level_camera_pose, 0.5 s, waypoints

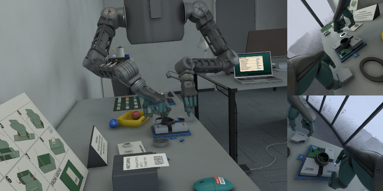R 27 319 1034, 0 100 0, 94 0 -33, 18, tips 17 24 106, 17 70 108, 6 44 74, -10 40 66. L 173 345 1202, 1 100 0, -2 0 100, 31, tips 15 -16 125, 15 -79 126, 6 -44 74, -10 -41 66. Base. Camera 391, -2 21 98, 100 8 0
R507580509500600500594500467018t500500500i500500500m500500500r500500500 L543586550501600500498500600031t500500500i500500500m500500500r500500500 B500500500

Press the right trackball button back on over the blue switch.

L543586550500600500498500600043t500509500i500493500
